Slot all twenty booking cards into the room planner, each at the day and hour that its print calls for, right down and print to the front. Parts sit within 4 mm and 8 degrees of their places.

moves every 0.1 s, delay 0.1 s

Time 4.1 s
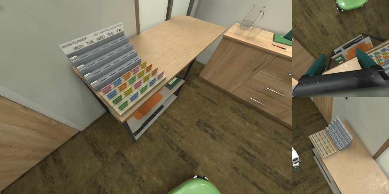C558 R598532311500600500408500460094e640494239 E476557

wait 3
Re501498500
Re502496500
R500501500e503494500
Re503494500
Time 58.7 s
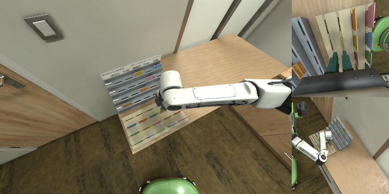C563 R526636299500600500543500410016e606558273 E496562

R503506499
R501502500
hold
hold
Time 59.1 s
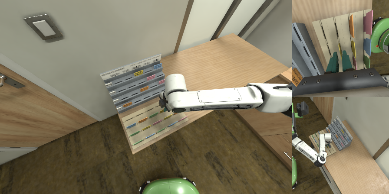C563 R528638299500600500543500410016e607558272 E496562

R500508500
R500516500
R500517500
R500512500
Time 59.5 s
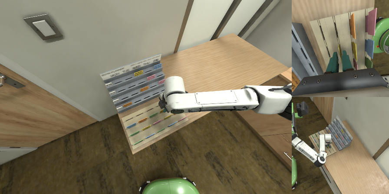C563 R528643299500600500543500410016e606561271 E496562

R500506499
hold
hold
R500499500500500500484
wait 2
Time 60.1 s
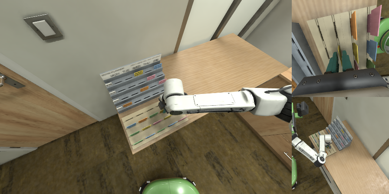C563 R528645299500600500543500410016e606562271 E496562

R500500500
hold
hold
hold
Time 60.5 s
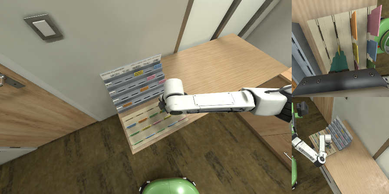C563 R528645299500600500543500410001e606562271 E496562

hold
R500484500
R499467501
R495456503
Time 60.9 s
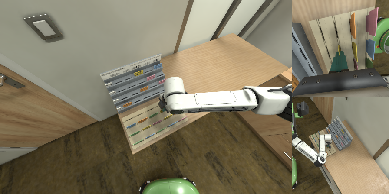C563 R528638299500600500543500410001e607559272 E496562

R490454505
R480457510e486475520
R470464516
R462474521
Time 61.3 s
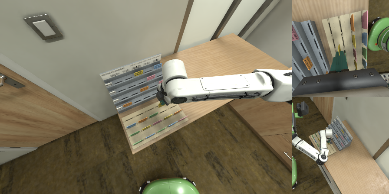C563 R522622302500600500543500410001e605551277 E496562

R458484523
R455494524
R454501525
R455506525e453502517
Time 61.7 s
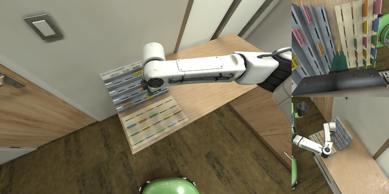C563 R501617314500600499543499410001e583548290 E496562

R456509524e453502514
R460512521e456504510
R467513518
R480512512
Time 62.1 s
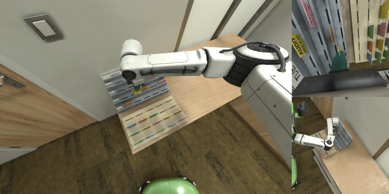C563 R485621323500600499543499410001e564550295 E496562

R491510505
R498505502
hold
R501500500
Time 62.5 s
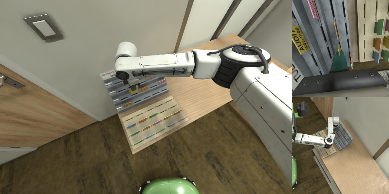C563 R482624325500600499543499410001e561551295 E496562

hold
hold
hold
R500505500
R501512500
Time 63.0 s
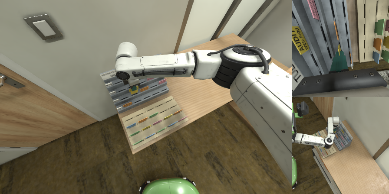C563 R482625325500600500543500410001e562552294 E496562

R501520500
R500524500
R500521500
R500515499
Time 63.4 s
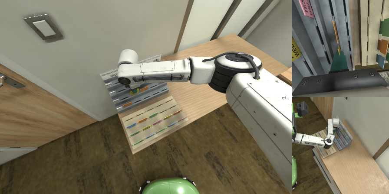C563 R482634325500600500543500410001e560557293 E496562

R500508500
R500504500500500500515
hold
R500501499
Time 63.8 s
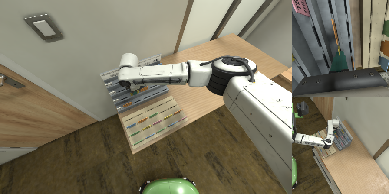C563 R482636325500600500543500410002e560558293 E496562

Re500497501
hold
hold
hold
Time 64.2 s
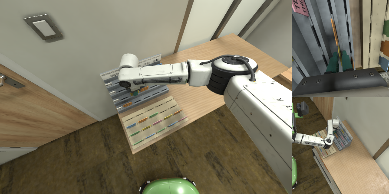C563 R482636324500600500543500410016e560558293 E496562

hold
R500486500
R502472499
R510466490
R518469479
